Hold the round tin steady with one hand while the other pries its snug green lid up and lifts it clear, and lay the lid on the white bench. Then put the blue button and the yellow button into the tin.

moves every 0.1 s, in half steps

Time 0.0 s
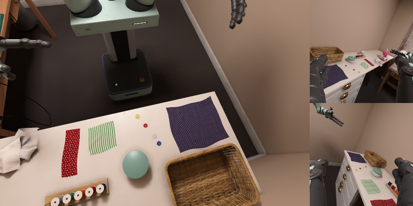C567 R393605332598508480484468407152t500408677i515590678m485590678e333532404 L564583385445507417421465549152t500592677i515409678m485409678e551514478

hold
R517506485503504502500t500504500i500497500m500497500 L488512478499500497500t500496500i500504500m500504500
R543516461509510508500t500507500i500493500m500493500 L467532445502498494500t500493500i500508500m500508500
R563524446514514512500t500509500i500490500m500490500 L453548418503498492500t500490500i500510500m500510500
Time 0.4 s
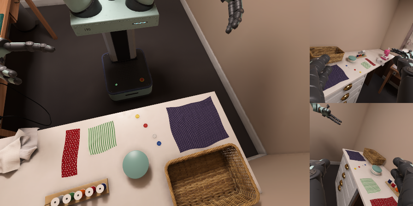C567 R399607327596513477481471406148t500414677i515584679m485584679e335532402 L560587378446509417419467549148t500586677i515416678m485416678e552515476

R566524441514516512500t500510500i500490500m500490500 L451554412501498491500t500490500i500510500m500510500
R566524441514518512500t500509500i500490500m500490500 L452552413502496489500t500491500i500510500m500510500
R566524441514518512500t500507499i500497499m500497499 L451552415502496489500t500493500i500509500m500509500
R566526441514518514500t500505499i500497499m500497499 L451552415502496489500t500494500i500504500m500504500
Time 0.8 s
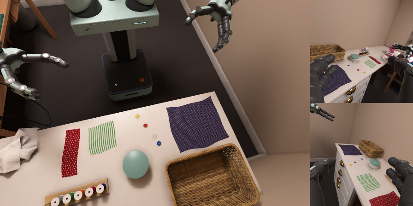C567 R413613315592523468473479406127t500425677i515574678m485574678e342531396 L550598360447513416417472548124t500575677i515428678m485428678e556519465

R567524439514518514500t500499501i500497500m500497500 L451554415502496489500t500498500i500499500m500499500
R567522439513518513500t500516503i500482502m500482502 L451552415504496491500t500492502i500510501m500510501
R566524441514518512500t500499500i500498500m500498500 L449552414504496491500t500503500i500501500m500501500
R566526441514518512500t500501499i500499500m500499500 L449552414502496489500t500501499i500501499m500501499
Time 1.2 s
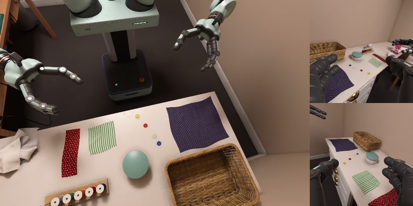C567 R427619302586534461463486408113t500431678i515566679m485566679e351531390 L540609341450518415414477546118t500572678i515432679m485432679e558524452

R566524441513518513500t500494498i500507499m500507499 L452552413502496489500t500495500i500504500m500504500
R567524439514518514500 L452552413502494489500t500477501i500517501m500517501
R569524440514518514500 L451550412502494489500t500499500i500499500m500499500
R567524439514518512500 L449552414502496489500t500507498i500493499m500493499
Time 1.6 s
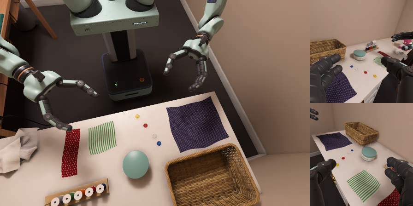C567 R441624289577546456454491412121t500427677i515571678m485571678e362533383 L530620323453522415412482544103t500563678i515438679m485438679e557532436

R567524439514518512500 L451552415501496491500
R567524439513516513500 L452552413501496491500
R569522440513516513500 L451552412502496489500
R568522437513518513500 L449552414502496489500
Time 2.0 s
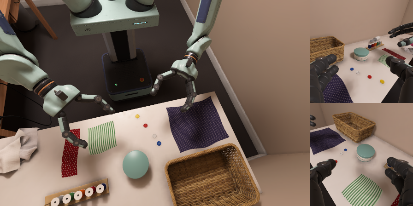C567 R455630277568556453445496416121t500427677i515571678m485571678e377536375 L520631305456526414410488542117t500570676i515431678m485431678e552541420

R568524437514518512500 L449550414502496489500
R568524437514518512500 L452550413502496489500
R568524437513518513500 L452552413502496489500
R567522439513518513500 L453550416501496491500
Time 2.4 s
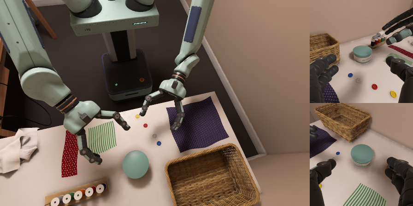C567 R468635264557567452436499423121t500427677i515571678m485571678e402542371 L509642287459530414409493541117t500571676i515431678m485431678e543552406

R565522442511516512500 L453548418501496491500
R559520448509514511500 L459544425501494491500
R550516454508512510500 L466538436501496491500
R543514461507512507500 L469532446500496493500
